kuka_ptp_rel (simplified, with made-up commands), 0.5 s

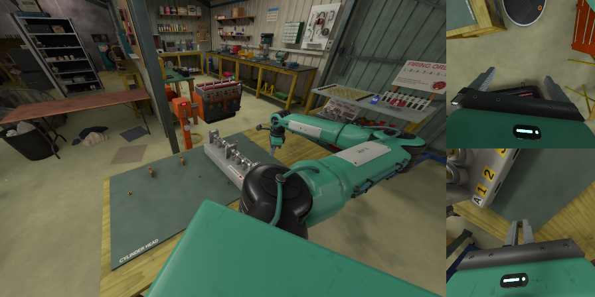R joints 92 134 -101 102 -93 80 -48, 104 -761 138, 0 0 -100, 28 -96 0, 11. L joints 159 55 -115 110 -43 109 -91, 378 296 573, -1 0 -100, -57 82 1, 110. Torso joints 722. Base. Head -66 38. Camera 87 -80 665, 32 -71 -62, -91 -41 0

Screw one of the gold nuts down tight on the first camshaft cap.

R: PTP_REL {A1 -1.59, A2 1.08, A3 3.88, A4 4.26, A5 1.00, A6 2.62, A7 -17.71}
R: GRIP(0.2)
L: PTP_REL {A1 0.06, A2 -0.13, A3 0.05, A4 -0.26, A5 0.09, A6 0.16, A7 -0.06}
SET_torso({t1 -1.7})
